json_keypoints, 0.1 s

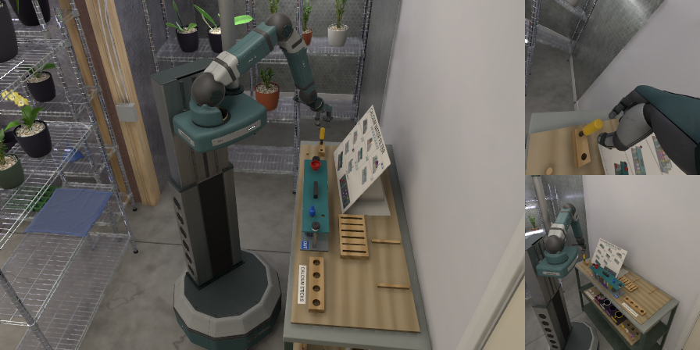R 39 586 159, 0 2 -100, -1 100 2, 20, tips 15 22 125, 15 72 126, 6 43 74. Base. Camera 1231 -624 1236, -63 45 -63, 60 80 -3
{"arm": {"points": [38.6, 582.9, 278.7, 38.9, 565.7, 158.2, 38.4, 606.0, 159.2], "thumb": [15.0, 22.2, 124.7], "index": [15.3, 71.6, 125.8], "middle": [6.2, 43.4, 74.2]}, "base": [0.0, 0.0, 0.000]}

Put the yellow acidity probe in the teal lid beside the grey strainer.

{"arm": {"points": [32.1, 588.6, 265.6, 32.5, 571.3, 145.2, 31.7, 611.7, 146.2], "thumb": [15.1, 22.4, 124.7], "index": [15.2, 71.2, 125.8], "middle": [6.1, 42.7, 73.5]}}
